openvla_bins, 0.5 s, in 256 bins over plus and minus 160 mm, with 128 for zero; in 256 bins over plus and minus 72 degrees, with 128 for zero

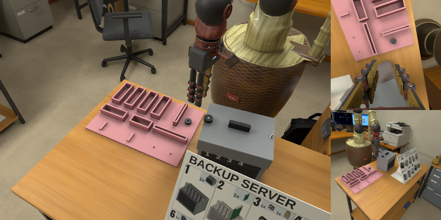R 106 -47 773, -1 69 72, 65 -55 53, 35. Camera 737, 2 -69 -72

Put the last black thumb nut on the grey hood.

121 132 172 128 102 101 68
